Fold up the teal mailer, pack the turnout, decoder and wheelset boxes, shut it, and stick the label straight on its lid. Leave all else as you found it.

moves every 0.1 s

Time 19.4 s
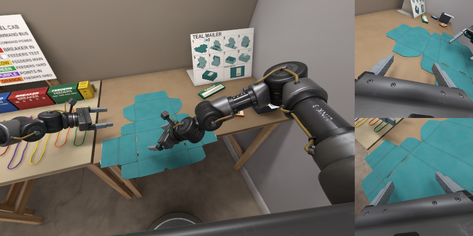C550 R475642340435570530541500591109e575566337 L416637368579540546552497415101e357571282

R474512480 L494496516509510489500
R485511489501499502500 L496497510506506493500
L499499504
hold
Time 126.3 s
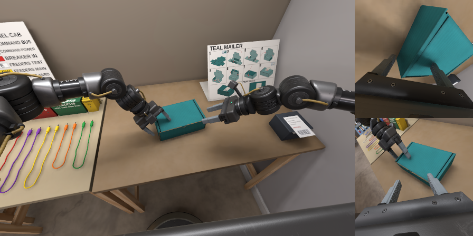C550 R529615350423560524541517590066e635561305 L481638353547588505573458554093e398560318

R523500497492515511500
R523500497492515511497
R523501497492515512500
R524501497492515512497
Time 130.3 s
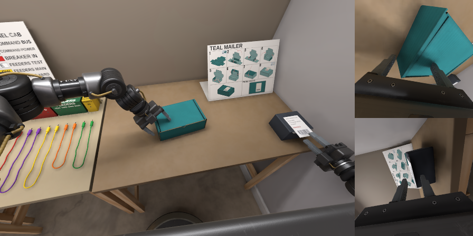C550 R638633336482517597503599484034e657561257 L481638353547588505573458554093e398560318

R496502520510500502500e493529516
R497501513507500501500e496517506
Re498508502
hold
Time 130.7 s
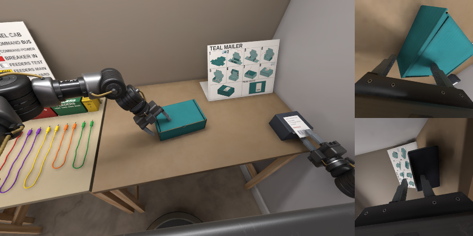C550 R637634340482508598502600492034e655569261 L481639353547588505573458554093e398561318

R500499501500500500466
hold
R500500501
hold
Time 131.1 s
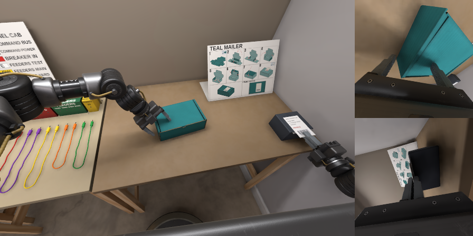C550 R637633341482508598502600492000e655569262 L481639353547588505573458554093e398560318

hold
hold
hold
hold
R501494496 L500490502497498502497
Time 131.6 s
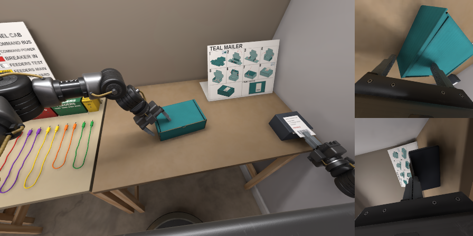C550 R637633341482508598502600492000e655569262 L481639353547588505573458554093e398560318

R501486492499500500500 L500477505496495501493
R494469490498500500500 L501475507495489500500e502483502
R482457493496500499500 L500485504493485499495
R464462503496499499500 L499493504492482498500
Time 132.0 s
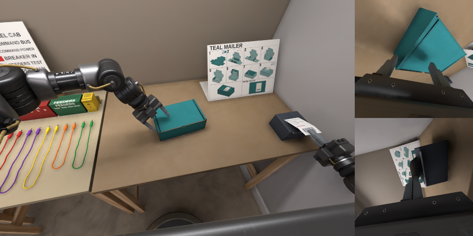C550 R635623338482511598502599489000e657558255 L481631354546589505566463565081e398556318

R450477512497497499500 L499494506492482497495
R443492518499496500500 L500494508492482497500
R442496520500496500500 L501494509492482498495
R443498519500497500500 L501493509492481498500
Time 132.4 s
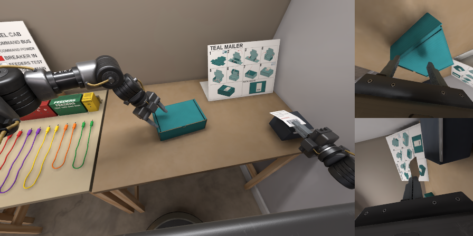C550 R617617342479514597503599487000e657557256 L482629356548588506548468581071e399557318

R443497518500497500500 L501493507493481498495
R442498518500497500500 L500492507493482497500
R441498518500497500500 L500493508492482497495
R441498519500497500500 L500493509492482497500
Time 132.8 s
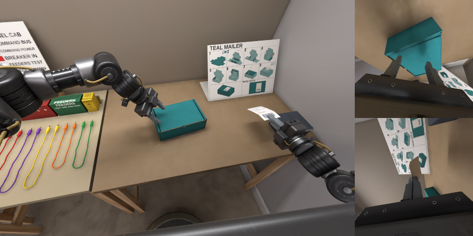C550 R591616351475514596504599487000e654569267 L482626360549587510522477595061e398558318

R443498518500497500500e480533537 L501493509492482498495
R442498518500497500500 L501492508492482498500
R442498518500497500500 L500492508492481498496
R441498519500497500500 L500492508493481498500
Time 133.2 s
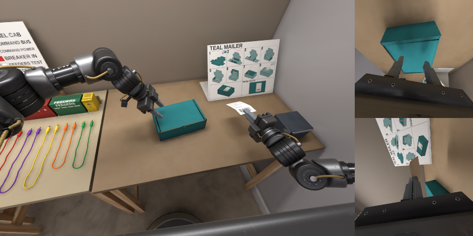C550 R571616357472514595504599487000e644583282 L482623363548587512500487599052e399558318

R442498518500497500500 L500493508493482497495
R441498514500497500500e460532537 L501493507492482497500e503497501
R440499509e454534535 L500493507492483498500
R440500503501499501500e448541527 L500495505496489499500
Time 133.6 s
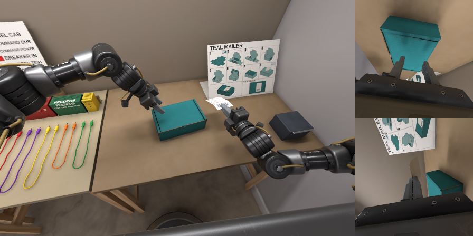C550 R545615364468514594505599487000e629596296 L482620366548587515472499596047e400557319

R440501497e444553511 L500498502499495499500
R439502493501500501500e438562496
R439501491502500500500e434564484 L499499499500500500500
R441501492e431557478
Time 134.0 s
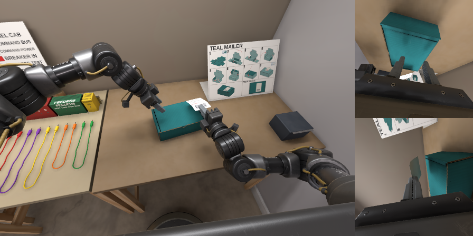C550 R522615363467512594504599489000e605618297 L482620367548586516467500595047e400557319

R445501493502500500500e434543482
R463501495
hold
hold
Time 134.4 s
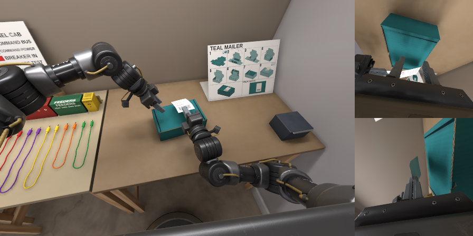C550 R507616361468510594504599490000e587630292 L482620367548586516468500595047e401557319

hold
hold
L500500500
R499501500499500500500
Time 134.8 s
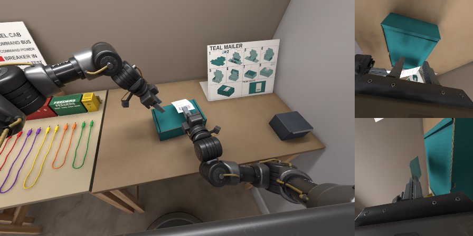C550 R507616361467510594504599491000e587630292 L482620367547586516468500595047e400557319

R499508500496500499500
R500517500493500498500 L503500501
R500522499490500497500 L516503505
R500524499488500496500 L531506510
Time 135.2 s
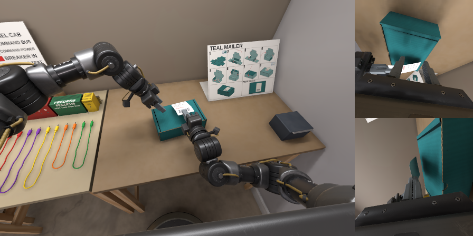C550 R506621361468519593506598482000e587630292 L484620368548586516468500595047e403557319

R500523500487500496500 L541508513
R501522501489501496500 L542509515
R501514500493500497500 L540513514
R500506499497500499500 L535516512
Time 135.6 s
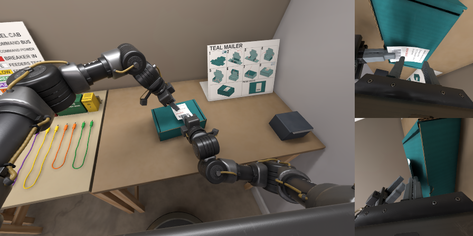C550 R506630361470533589511594468000e586630292 L500624373547587516468500595047e419559323

L522512507
hold
hold
hold
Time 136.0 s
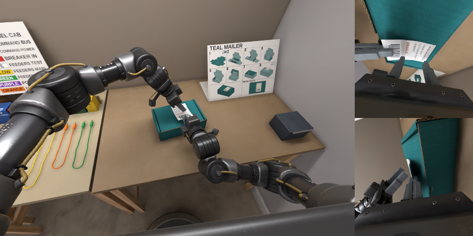C550 R506630361470534589511594468000e586630292 L505627375547587516468500595047e426560324

hold
hold
L501506500
L500512500
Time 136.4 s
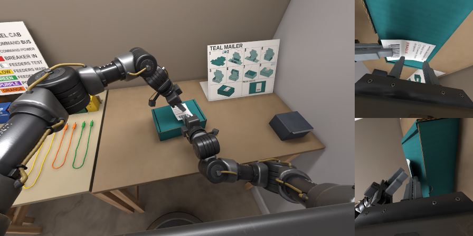C550 R506630361469534589511594468000e586630292 L505628375547586516468500595047e426561324

L500516500
L500515500
L500510499
R499496500501500500510
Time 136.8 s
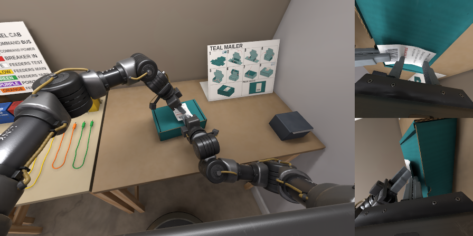C550 R507631361470535589511594467000e587630292 L506632375548586516468501595047e427564324

R499494500501500500509
R499493500501500501515
R499494500e501497504
R500497499e501498503
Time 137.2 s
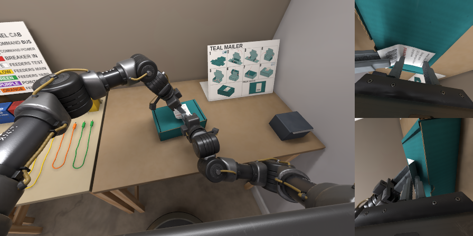C550 R506629361470535589511594467009e586629293 L506632375548586516468500595047e427564324

hold
R501499498500499500509
R504500496501494500500
R508500492501489500511
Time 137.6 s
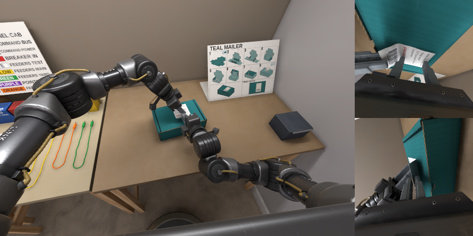C550 R507628360467534588512594468012e589628294 L506632375548586517468499595047e427564324

R512501488500486500500
R512501485499484500500
R512502485499483500500
R511502486499484499500
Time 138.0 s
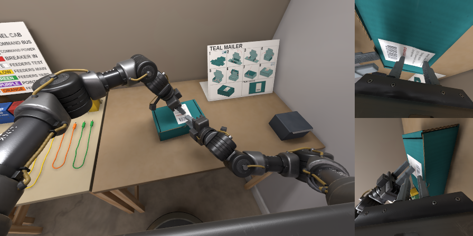C550 R511627355451533580518594472019e611614297 L505632375547586517468499595047e426564324

R508503491499489500500
R507501496499494500524
R518493502499495500500 L501497501
R534483504500492500540 L501492499
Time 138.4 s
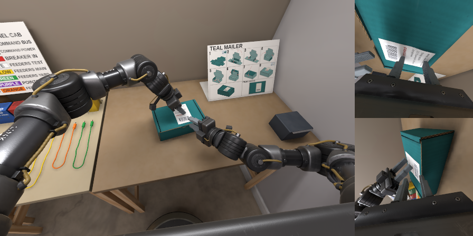C550 R515627353442534574521594473036e622604298 L506632375547586517468499595047e427564324

R546478506500490500530 L504491492
R548477504499489500537 L506494484
R548476503499489500500 L504498486
R547476504500488500531 L501500493
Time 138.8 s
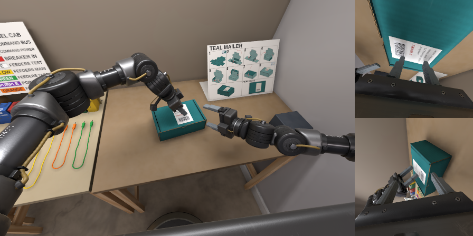C550 R532618354433534566524594476088e640581291 L507630371547587516468500595047e425563324

R547477505500488499500 L499507499
R544479506500489499500 L501512500
R530486503 L501511500
hold
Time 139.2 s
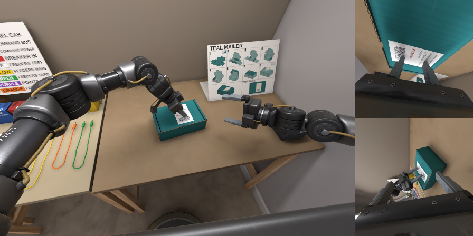C550 R549610356425534556528594480110e649567280 L507632371547586517468500595047e425565324

R501499500
L499503500
L499497500e500494501
L500491498e500490502
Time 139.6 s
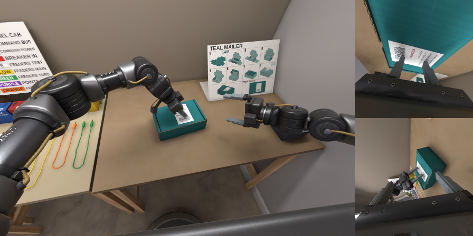C550 R549610356425534556528594480110e650567280 L507632371548586517468499595047e425565324

L503490491
L505494483
L504499485
L502501494
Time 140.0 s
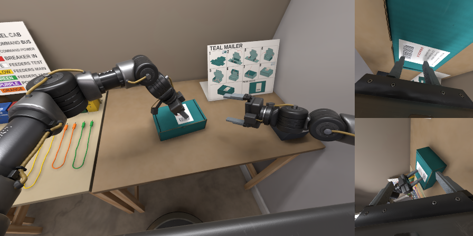C550 R549610356424534556528594480110e650567280 L508630366547586516468500595047e423564324

L500507500
L500513500
L500511500
hold
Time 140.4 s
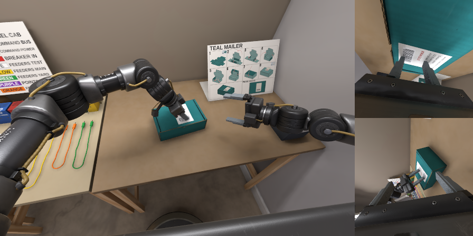C550 R549610356425534556528594480110e650567280 L509632366548586516468500595047e423565323

hold
hold
hold
hold
L492485496
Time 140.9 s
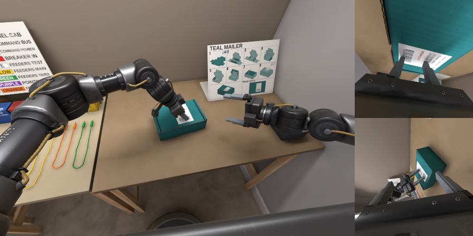C550 R549610356425534556528594480110e650567280 L509633366548586517468499595047e424566323

L482468493499500500516
L468462489500500498500
L458473483501500496527
L451481480502500494500e437498482
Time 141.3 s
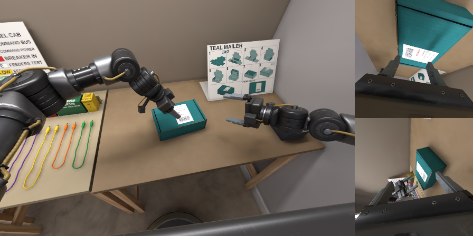C550 R549610356424534556528594480110e649567280 L496620361550585518467500595074e410561321

L449483480501500494518
L448484480501501495500
L449484479501501496512
L449484479501500496500
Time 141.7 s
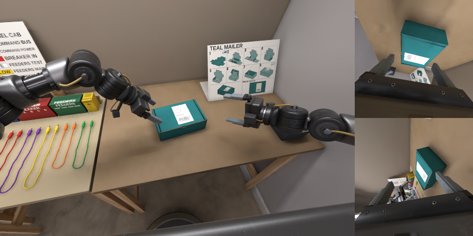C550 R549610356424534556528594480110e650567280 L476614353556581519468500595099e386561312

L449483479501500495511
L449483479501501495500
L451484481501501495500
L469489488501500497500
